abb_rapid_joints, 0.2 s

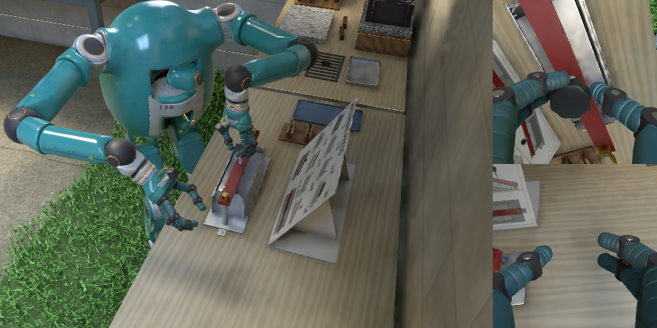R joints 76 68 -52 95 83 -42 92, 656 -175 178, 60 52 -61, 65 -76 0, 45, tips 0 -31 146, 12 30 146, -12 31 146. L joints 102 42 -63 95 -88 99 -86, 479 37 173, 3 -1 -100, -95 -32 -2, 29, tips 0 23 144, 12 -13 142, -12 -33 147. Torso joints 448. Base. Camera 1399 -475 1066, -64 38 -67, 49 87 3
T_ROB_R: MoveAbsJ [76.1,68.1,-51.7,95.0,83.2,-41.8,92.4], vmax, fine, tool0;
T_ROB_R: g_MoveTo 44.7;
T_ROB_R: Set_thumb [0.0,-31.4,145.5];
T_ROB_R: Set_index [11.5,30.2,146.3];
T_ROB_R: Set_middle [-11.5,30.6,146.4];
T_ROB_L: MoveAbsJ [101.9,41.6,-62.7,95.1,-88.5,98.9,-85.9], vmax, fine, tool0;
T_ROB_L: g_MoveTo 29.3;
T_ROB_L: Set_thumb [0.0,23.3,143.9];
T_ROB_L: Set_index [11.5,-13.1,142.3];
T_ROB_L: Set_middle [-11.5,-33.1,146.8];
Set_torso [448.0];
Set_base [0.0,0.0,0.0];

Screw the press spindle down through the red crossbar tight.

T_ROB_R: MoveAbsJ [76.3,68.0,-51.8,95.0,82.9,-41.9,92.7], vmax, fine, tool0;
T_ROB_R: Set_thumb [0.0,-31.7,145.3];
T_ROB_R: Set_index [11.5,30.5,146.3];
T_ROB_R: Set_middle [-11.5,30.4,146.4];
T_ROB_L: MoveAbsJ [101.5,42.5,-62.8,95.6,-88.3,99.6,-85.5], vmax, fine, tool0;
T_ROB_L: g_MoveTo 52.7;
T_ROB_L: Set_thumb [0.0,33.4,144.9];
T_ROB_L: Set_index [11.5,-36.1,146.3];
T_ROB_L: Set_middle [-11.5,-39.3,146.9];
